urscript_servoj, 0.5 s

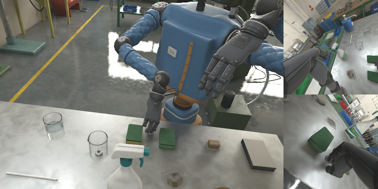R joints 76 -6 -95 86 -139 73 -131, 442 150 20, 6 -23 -97, 71 70 -12, 15, tips 17 31 123, 25 62 125, 6 63 125, -13 40 66. L joints 111 73 -64 110 86 -98 36, 455 389 399, 0 0 -100, -100 0 0, 96, tips 17 13 122, 29 -106 123, 6 -107 125, -18 -107 121. Torso joints 370. Camera 954 616 698, -55 -59 -59, -76 64 8
servoj([1.3265, -0.0969, -1.6617, 1.4943, -2.4261, 1.2818, -2.2817]) # right
rq_move(215) # right
set_thumb([0.017, 0.031, 0.123]) # right
set_index([0.025, 0.062, 0.125]) # right
set_middle([0.006, 0.063, 0.125]) # right
set_ring([-0.013, 0.040, 0.066]) # right
servoj([1.9368, 1.2689, -1.1183, 1.9180, 1.5061, -1.7049, 0.6210]) # left
rq_move(0) # left
set_thumb([0.017, 0.013, 0.122]) # left
set_index([0.029, -0.106, 0.123]) # left
set_middle([0.006, -0.107, 0.125]) # left
set_ring([-0.018, -0.107, 0.121]) # left
set_torso([0.370])

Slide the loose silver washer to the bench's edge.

servoj([1.3300, 0.0479, -1.6906, 1.7283, -2.4586, 1.3336, -2.2000]) # right
rq_move(214) # right
set_thumb([0.017, 0.031, 0.124]) # right
set_index([0.025, 0.063, 0.125]) # right
set_ring([-0.013, 0.040, 0.067]) # right
servoj([1.9364, 1.2684, -1.1185, 1.9170, 1.5057, -1.7046, 0.6206]) # left
